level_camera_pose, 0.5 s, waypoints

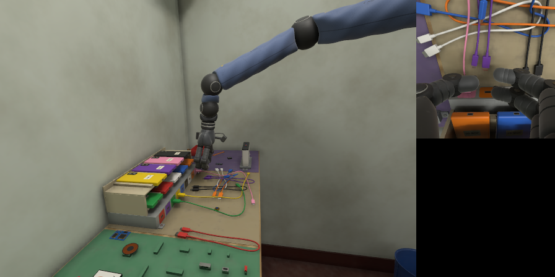R -32 337 869, -13 99 4, -31 0 -95, 18, tips 0 -21 159, 15 20 160, -15 20 160. Base. Camera 1200, -1 23 97, 100 5 0
R492584467487599504469500405018t500500500i500500500m500500500 B500500500

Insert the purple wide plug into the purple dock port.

R496599466495599515466513407019
